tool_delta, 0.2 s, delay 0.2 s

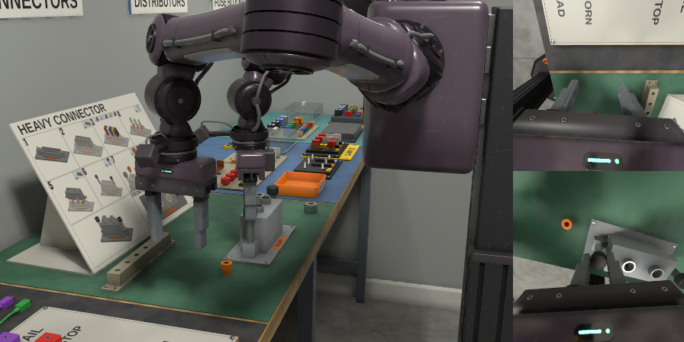R -13 367 1076, 0 100 0, -7 0 100, 25. L -117 333 857, 0 100 0, -93 0 38, 63. Base. Camera 464, 0 26 97, 100 0 0

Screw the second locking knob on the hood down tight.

R499499500500500523476 L500500500
